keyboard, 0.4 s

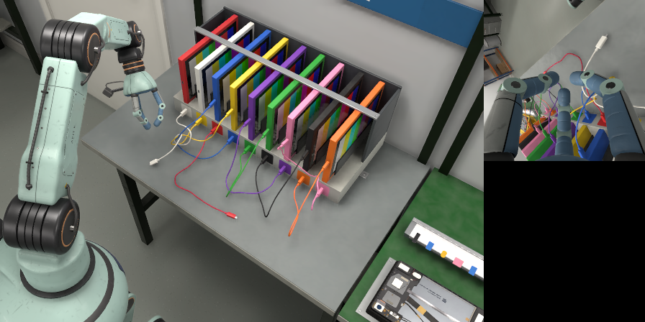R -273 1040 952, 23 76 -61, 33 53 78, 17, tips 0 -17 146, 14 9 147, -15 8 146. Base. Camera 1205, -1 79 62, 100 1 0

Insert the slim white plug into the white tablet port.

> f9 s8 i8 e14 l2
